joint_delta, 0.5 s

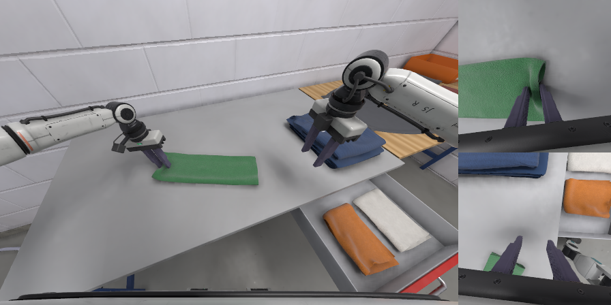R joints 76 50 -67 100 -97 104 122, 473 -268 953, 0 0 -100, -97 -26 0, 54. L joints 81 46 -96 75 97 -71 25, 538 272 816, 0 -19 -98, 3 98 -19, 24. Torso joints 360. Base. Head 0 48. Camera 148 0 1327, 67 0 -74, 0 -100 0

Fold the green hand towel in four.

R500499500499500500500500 L487499512492521509485483 B500500500
